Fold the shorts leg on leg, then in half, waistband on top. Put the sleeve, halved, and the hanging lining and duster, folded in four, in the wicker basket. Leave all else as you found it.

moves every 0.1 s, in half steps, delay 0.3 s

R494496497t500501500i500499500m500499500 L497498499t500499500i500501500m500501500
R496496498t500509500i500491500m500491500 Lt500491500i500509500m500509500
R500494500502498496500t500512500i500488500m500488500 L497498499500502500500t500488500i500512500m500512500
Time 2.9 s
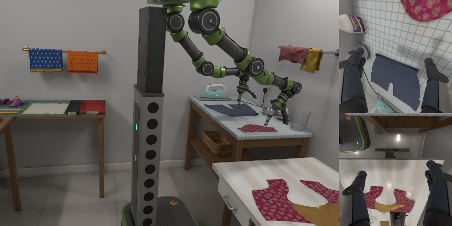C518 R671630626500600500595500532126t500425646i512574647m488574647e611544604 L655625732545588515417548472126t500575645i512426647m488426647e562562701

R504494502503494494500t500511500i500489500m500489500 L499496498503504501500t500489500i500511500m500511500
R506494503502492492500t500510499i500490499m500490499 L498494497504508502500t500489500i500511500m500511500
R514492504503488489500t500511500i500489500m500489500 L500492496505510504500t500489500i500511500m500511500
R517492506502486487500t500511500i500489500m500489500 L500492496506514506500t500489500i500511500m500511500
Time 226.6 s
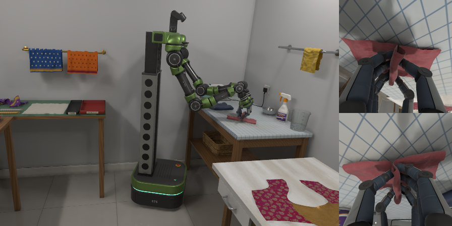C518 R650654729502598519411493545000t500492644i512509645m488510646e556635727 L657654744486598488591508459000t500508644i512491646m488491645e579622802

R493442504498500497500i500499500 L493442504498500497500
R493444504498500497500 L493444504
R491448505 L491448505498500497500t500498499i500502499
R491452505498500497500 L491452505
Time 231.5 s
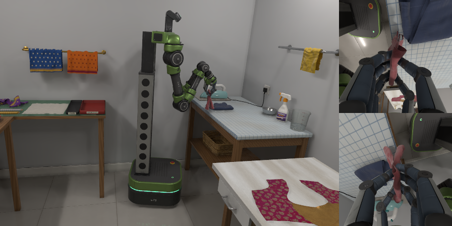C518 R587625788504598517400505496000t500493644i512509645m488509645e525643753 L586626804506598483600495507000t500507644i512492646m488492647e520643837

B471511551
B479509537
B488505521
hold
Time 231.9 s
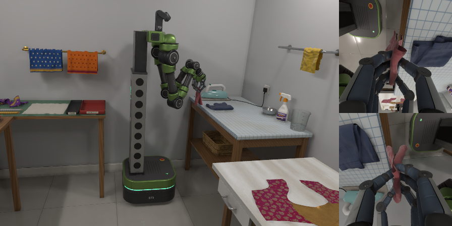C518 R571625811501598518402505478000t500493644i512509645m488509645e518643764 L567626826509598484597495524000t500507644i512492646m488492647e500643846

L504500495
hold
hold
hold
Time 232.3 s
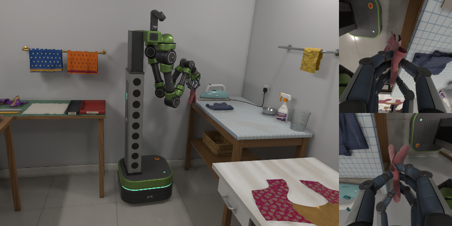C518 R563625819500598518404505471000t500493644i512509645m488509645e514643768 L558626834510598485595495531000t500507644i512492646m488492647e490643849

hold
hold
hold
hold
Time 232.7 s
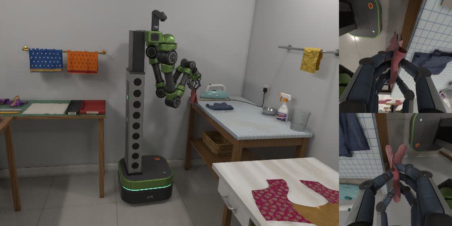C518 R563626819500598518404505471000t500493644i512509645m488509645e514643768 L559626834510598485595495531000t500507644i512492646m488492647e490643849

hold
hold
hold
R497502499 L497502499
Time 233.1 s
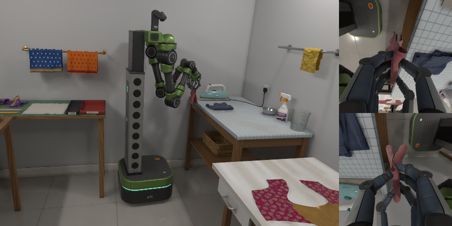C518 R563626819500598518404505471000t500493644i512509645m488509645e514643768 L559626834510598485595495531000t500507644i512492646m488492647e490643849

R497508499e500510500 L497508499e500510500
R499518498e501518502 L497518499e502518499
R497526499e504528502 L497526499e503528501
R500534500e504536502 L500534500e504536500
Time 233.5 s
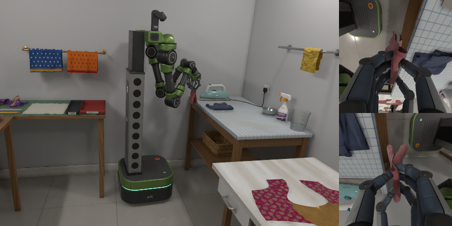C518 R563626819500598518404505471000t500493644i512509645m488509645e513643768 L559626834510598485595495531000t500507644i512492646m488492647e489643849

R498542501e501544502 L500542500e503544501
R497550499e499550498 L500550500e500550500
R497558499e494554494 L497558499e494554501
R497564499e492556491 L497564499e489556504
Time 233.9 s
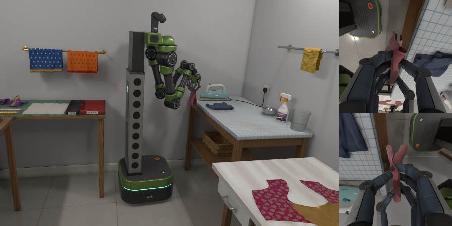C518 R563631819500598518404505471000t500493644i512509645m488509645e513649768 L559631834510598485595495531000t500507644i512492646m488492647e490649849

R499560498e495556496 L497560499e492556502
R499558498e498556497 L497558499e497556502
R499552498e501554502 L497554499e502554499
R497552499e501554502 L498552501e502554499
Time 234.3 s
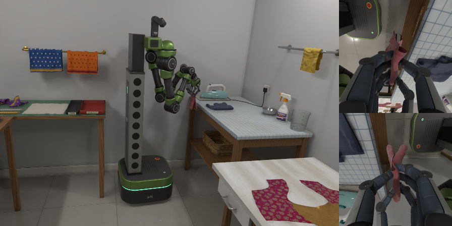C518 R563641819500598518404505471000t500493644i512509645m488509645e512658767 L559641834510598485595495531000t500507644i512492646m488492647e488658849

R497552499e501554502 L498552501e502554499
R498554501e500554500 L498554501e500554500
R498552501e501554502 L497552499e502554499
R497554499e500554500 L497554499e500554500
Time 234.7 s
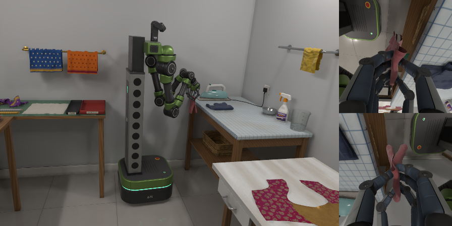C518 R563650819500598518404505471000t500493644i512509645m488509645e512667767 L559650834510598485595495531000t500507644i512492646m488492647e488667849

R499556498e499554498 L497554499e498554501
R499554498e499554498 L499554498e498554501
R499552498e500552500 L499552498e500552500
R497550499e501552502 L500550500e502552499
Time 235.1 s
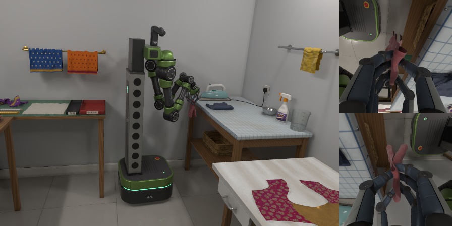C518 R563658819500598518404505471000t500493644i512509645m488509645e512674767 L559658834510598485595495531000t500507644i512492646m488492647e488674849

R497550499e501552502 L498550501e503552501
R498550501e502552503 L498550501e503552501
R500550500e504552502 L497550499e502552499
R500552500e500554500 L497554499e500554500
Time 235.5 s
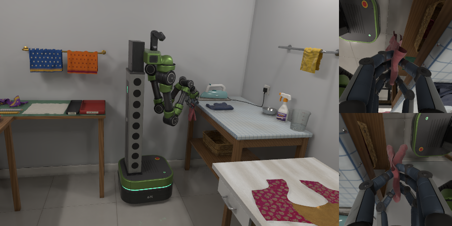C518 R563667819500598518404505471000t500493644i512509645m488509645e512683767 L559667834510598485595495531000t500507644i512492646m488492647e488683849

R499552498e500554500 L497552499e500554500
R497552499e501554502 L498552501e502554499
R497552499e500554500 L500552500e502554499
R497552499e501554502 L500552500e502554499
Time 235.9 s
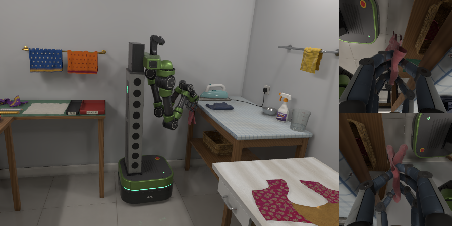C518 R563677819500598518404505471000t500493644i512509645m488509645e512694767 L559677834510598485595495531000t500507644i512492646m488492647e488694849

R499552498e500554500 L499554498e500554500
R499554498e500554500 L497554499e500554500
R500554500e500554500 L497554499e500554500
R498554501e500554500 L498552501e500554500
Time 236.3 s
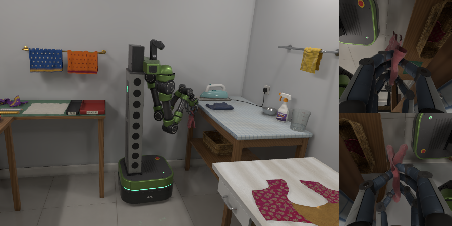C518 R563686819500598518404505471000t500493644i512509645m488509645e512703767 L559686834510598485595495531000t500507644i512492646m488492647e488703849

R498552501e501552502 L498550501e502552499
R497552499e500552500 L498552501e500552500
R499552498e500552500 L499552498e500554500
R499552498e500554500 L499552498e500554500
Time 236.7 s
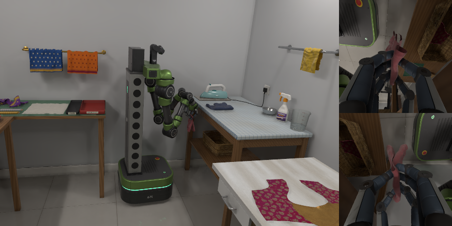C518 R563694819500598518404505471000t500493644i512509645m488509645e512710767 L559694834510598485595495531000t500507644i512492646m488492647e488710849

R499550498e501554502 L499552498e502554499
R498552501e501554502 L498552501e502554499
R498552501e501554502 L498552501e502554499
R498548501e505552504 L498548501e504552500
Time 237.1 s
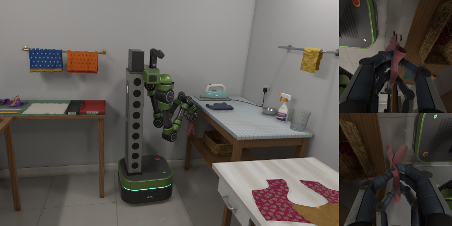C518 R563704819500598518404505471000t500493644i512509645m488509645e512721767 L559704834510598485595495531000t500507644i512492646m488492647e488721849

R499542498e508550507 L500542500e510550497
R499534498e509544508 L499534498e512544498
R499526498e506532506 L499526498e508532498
Re504520502 L497516499e504520500
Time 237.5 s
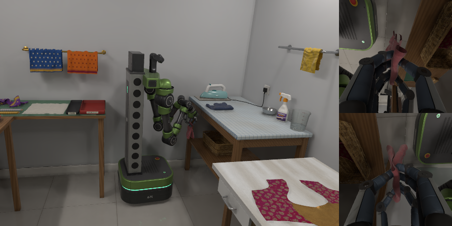C518 R563712819500598518404505471000t500493644i512509645m488509645e513728767 L559712834510598485595495531000t500507644i512492646m488492647e488728849

hold
R498502501 L498502501
hold
hold
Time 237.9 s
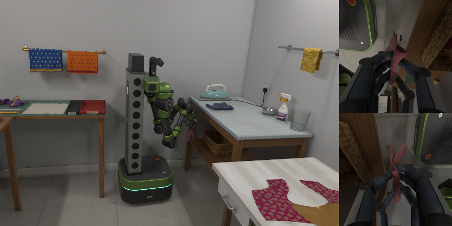C518 R563716819500598518404505471000t500493644i512509645m488509645e514734769 L559717834510598485595495531000t500507644i512492646m488492647e490734849

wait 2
R499500498 L500500500
R500500500501502497500 L501500502501500497500
R503500501502502492500 L504498502500500493500
R504498502503500489500 L505498504503500489500
R506498503505500485500 L507498505504500484500
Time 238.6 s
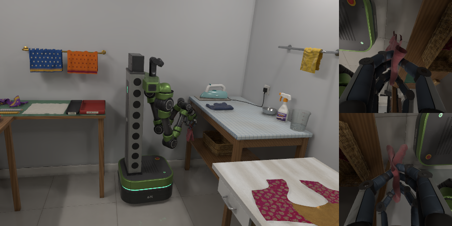C518 R563717819500598518404505471000t500493644i512509645m488509645e514734769 L559717834510598485595495531000t500507644i512492646m488492647e490734849

R510498506505500481500 L510498506505500481500
R514498508506500478500 L512498509506500478500
R517496509507500473500 L515496510506500474500
R520496511508500470500 L519496512508498470500
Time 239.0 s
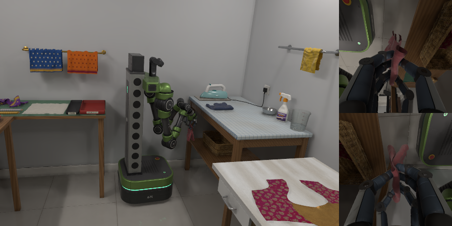C518 R564716819505598519405511472000t500493644i512509645m488509645e512735767 L560717835515598486595490531000t500507644i512492646m488492647e488735849

R523498512511500466500 L523496512511498466500
R526498513510498465500i500498500m500498500 L526498513510500465500i500503499
R528498512510498465500t500503498i500497499m500497499 L528498512510500465500
R529498511510500465500t500504498i500496499m500496499 L529500514510500465500
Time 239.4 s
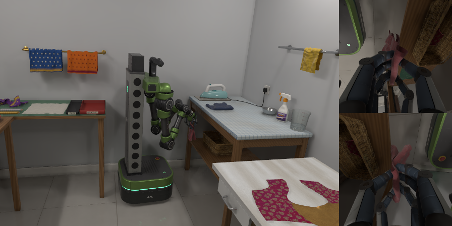C518 R568716821521595524408527473000t500493644i512509645m488509645e506736762 L563716837531595491591473531000t500507644i512492646m488492647e479737851

R529500511510500465500t500506498m500496499 L530500513510500465500t500496498m500504498
R532502512510500465500t500504499 L532502512510500465500t500495498i500504499m500505498
R534502511510500465500t500505498i500496498 L532500512510500465500t500494497i500505498
R534502511510500465500t500507497i500495498m500494498 L534502511510500465500t500493497i500506497m500507497
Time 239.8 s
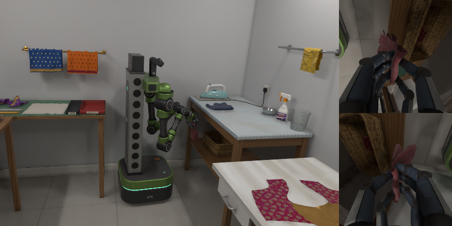C518 R573716824539587529415547475000t500493644i512508646m488509645e500738754 L569716839549587496584454529000t500507645i512492646m488492647e469738854

R535502510511500464500t500508497i500494498 L535502512510500465500t500492496i500507497
R535504510511500464500 L536504511511500464500t500491496m500508497
R537504509511500464500 L536504511510500462500
R538504510510500465500t500508496m500493497 L537504513510500462500
